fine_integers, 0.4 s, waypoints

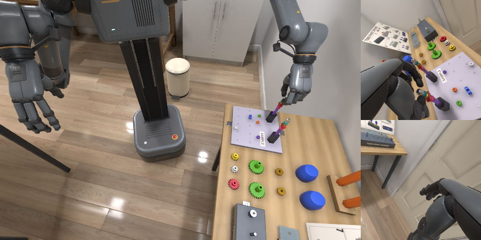R 459 -244 278, 0 0 -100, 100 0 0, 96, tips 17 -13 122, 29 106 123, 6 107 125, -18 107 121. L 476 512 150, -1 1 -100, -95 30 1, 8, tips 17 -29 108, 25 -63 109, 6 -44 74, -13 -40 66. Base. Camera 826 41 639, -57 11 -81, 21 98 -2
45903,-24427,27781,-22203,-22202,10,9600,1684,-1268,12194,2906,10595,12350,560,10699,12462,-1797,10678,12109,47552,51227,14982,18497,-25343,-229,784,1739,-2928,10757,2544,-6330,10907,560,-4392,7403,-1310,-4003,6606,0,0,0

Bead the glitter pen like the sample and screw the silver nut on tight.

45897,-24376,27791,-22208,-22211,8,9600,1682,-1267,12195,2905,10593,12350,560,10697,12462,-1797,10676,12109,47574,51231,14938,24668,-19401,-89,856,1754,-2940,10758,2498,-6341,10902,560,-4395,7430,-1327,-4000,6634,-1,2,-1
